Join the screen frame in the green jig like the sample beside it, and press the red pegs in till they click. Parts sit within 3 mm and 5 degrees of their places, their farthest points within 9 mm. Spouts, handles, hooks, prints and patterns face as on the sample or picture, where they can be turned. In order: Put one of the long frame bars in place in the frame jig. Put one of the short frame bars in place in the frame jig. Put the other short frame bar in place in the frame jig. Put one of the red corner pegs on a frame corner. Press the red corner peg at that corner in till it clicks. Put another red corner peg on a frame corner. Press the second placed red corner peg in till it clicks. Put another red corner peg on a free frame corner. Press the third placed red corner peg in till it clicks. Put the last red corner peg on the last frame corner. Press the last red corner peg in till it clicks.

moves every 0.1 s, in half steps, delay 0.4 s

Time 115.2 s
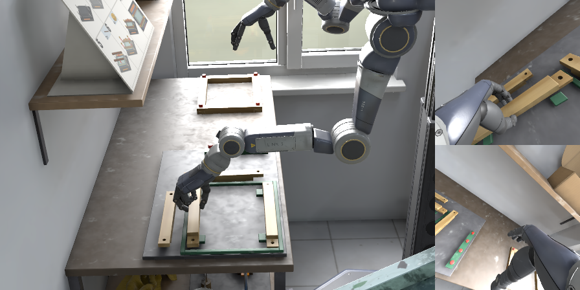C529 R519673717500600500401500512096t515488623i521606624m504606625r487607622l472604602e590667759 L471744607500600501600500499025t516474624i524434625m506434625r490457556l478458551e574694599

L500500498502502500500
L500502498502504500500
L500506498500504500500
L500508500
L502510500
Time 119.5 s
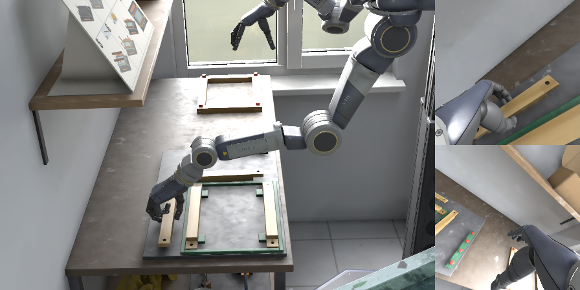C529 R518673717500600500401500512096t515488623i521606624m504606625r487607622l472604602e590667759 L453749602501600500600499498029t515476625i524431625m507432626r490460566l479461560e556687599

Lt502477493i499510497m499510496l501500497
L502498498t502479493m499510496r500500497l501500497
L502488498t502478493i499512496m500512495r500500497l501499497
L502476498i498512497
L504452498500502502500r500500497l500500498
L508436495500506500500m499512496r500499497l500500498
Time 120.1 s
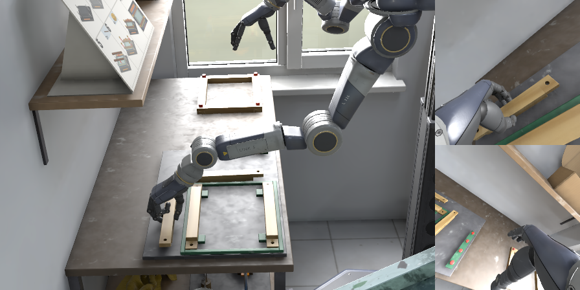C529 R519673717500600500401500512096t515488623i521606624m504606625r487607622l472604602e590667759 L453749602501600500600499498025t515474624i524434625m506434626r490460563l479461557e556687599

L519448486500518500500
L532474479500532500500
L538492475502538500500r500499498l500499498
L538498473502538500500
L538500473500538500500
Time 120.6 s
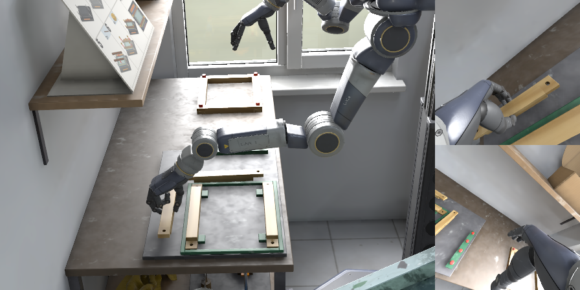C529 R518673717500600500401500512096t515488623i521606624m504606625r487607622l472604602e590667759 L454740601500600500600500496024t515473624i523434626m507434625r490460559l479460554e558688598

L538498475500538500500r499499499l500499499
L538498475500538500500
L538500475500538500500
L538498475500540500500
L538498475500540500500
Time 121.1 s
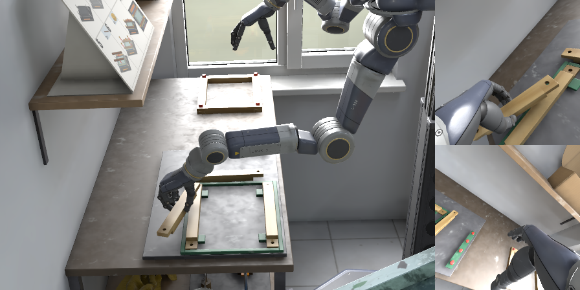C529 R519673717500600500401500512096t515488623i521606624m504606625r487607622l472604602e590667759 L463737595500600500593500464024t515474624i523434626m506434626r490458557l478459551e562690594

L538498475500538500500
L538500475500538498500
L538498475500538498500
L538498475500538500500
L538500477500538500500
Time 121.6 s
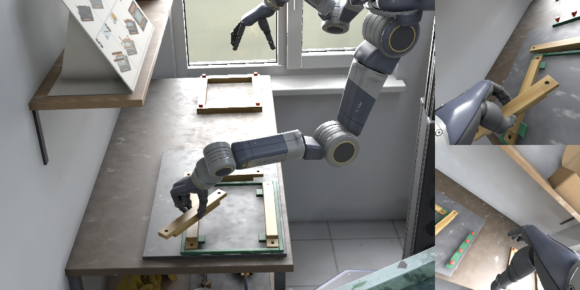C529 R519673717500600500401500512096t515488623i521606624m504606625r487607622l472604602e590667759 L473736588500600500574500433024t515474624i523434626m506434626r490458556l478458551e563690589

L536498477502538500500
L538498475500538500500
L538498475500538500500
L538498475500536500500
L536500477500536498500
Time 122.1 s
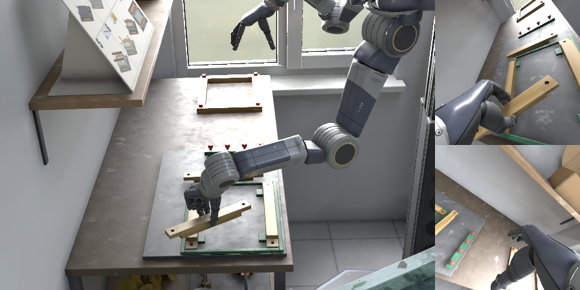C529 R518673717500600500401500512096t515488623i521606624m504606625r487607622l472604602e590667759 L483737582500600500546500411024t515474624i523434626m506434626r490458556l478458551e562689584

L534512479500534498500
L528524481500528500500
L517532490500516500500
L508532497
L502520500
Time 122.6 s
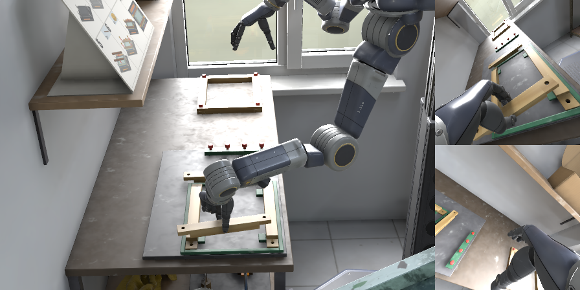C529 R519673717500600500401500512096t515488623i521606624m504606625r487607622l472604602e590667759 L492737575500600500512500401024t515474624i523434626m506434626r490458556l478458551e560687579

L502506500t501478493r500499500
hold
hold
hold
hold
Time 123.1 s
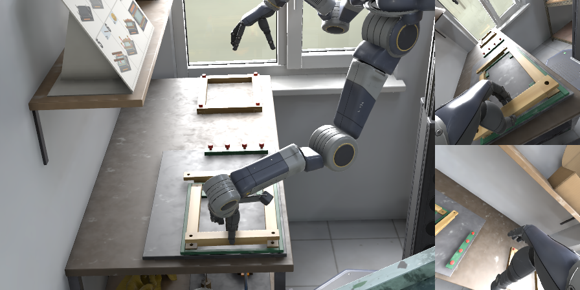C529 R518673717500600500401500512096t515488623i521606624m504606625r487607622l472604602e590667759 L496744573500600501498501400024t515474624i523434626m506434626r490458556l478458551e560686577

hold
L502498502
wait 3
L502500502500502500500
L502502502500504500500
L500506502
L500510500
L502510500
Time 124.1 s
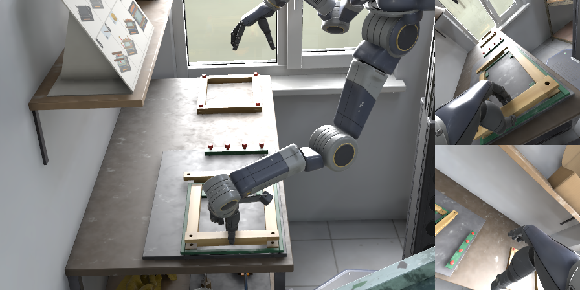C529 R519673717500600500401500512096t515488623i521606624m504606625r487607622l472604602e590667759 L496744573500600500499500400024t515474624i523434626m506434626r490457556l478458551e560686577

L504512500
L502512500
L502510500
L502506500
hold
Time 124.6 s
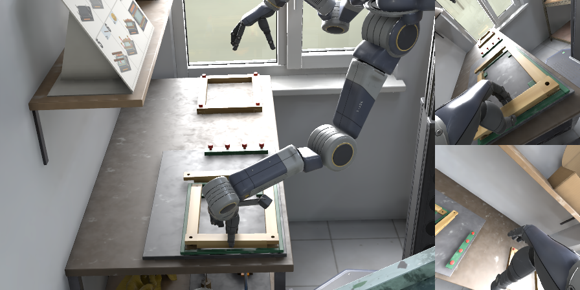C529 R518673717500600500401500512096t515488623i521606624m504606625r487607622l472604602e590667759 L496747573500600500497500400024t515474624i523434626m506434626r490457556l478458551e559686577

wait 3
Lt500489498i500506499m500506498
L502498500t499500500i500501500m500501500
Lt500502500i500499500m500499500
L502498500t500502500i499497500m500497500
L502496500t500503500i500496500m500496500
L502492500t500507500i500492500m500491500r500501502l500501501
L502476500i500492500r500500504l501502505
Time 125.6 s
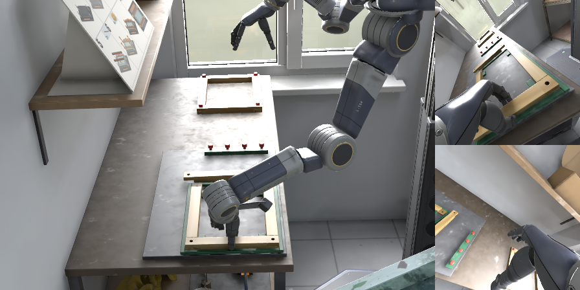C529 R519673717500600500401500512096t515488623i521606624m504606625r487607622l472604602e590667759 L496749573500600500497500400026t515475625i523434626m506434626r490457556l478458551e559685577

L503460506i500495500r500501505l500501504
L500450528t500501500r500503505l501502504
L499450554r500503504l500501504
L497468579r500502503l501501504
L496488595500498500500r500500502l500499503
